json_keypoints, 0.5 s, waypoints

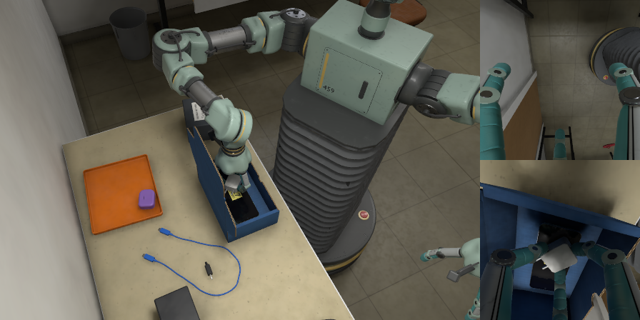R 448 -126 44, 0 0 -100, -71 70 0, 39, tips 0 -28 146, 23 13 146, -24 14 146. L 396 460 128, 0 0 -100, 0 -100 0, 142, tips 0 82 147, 71 -41 147, -71 -41 147. Base. Camera 928 240 978, -48 -34 -81, -59 80 1
{"right": {"points": [448.9, -125.1, 164.4, 469.3, -146.3, 44.4, 427.4, -105.0, 44.4], "thumb": [0.0, -27.9, 146.3], "index": [22.6, 13.4, 145.5], "middle": [-24.3, 14.1, 146.3]}, "left": {"points": [396.5, 460.1, 248.0, 396.4, 378.8, 128.1, 396.2, 540.9, 127.8], "thumb": [0.0, 82.0, 146.6], "index": [71.1, -41.0, 146.5], "middle": [-71.1, -41.0, 146.5]}, "base": [0.0, 0.0, 0.000]}

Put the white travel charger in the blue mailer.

{"right": {"points": [448.7, -125.2, 156.3, 472.9, -149.8, 36.3, 423.8, -101.5, 36.3], "thumb": [0.0, -33.9, 146.7], "index": [26.5, 15.7, 145.8], "middle": [-28.9, 17.2, 146.7]}, "left": {"points": [396.6, 460.2, 247.8, 396.5, 379.0, 127.9, 396.3, 541.1, 127.7]}, "base": [0.1, 0.1, 0.000]}
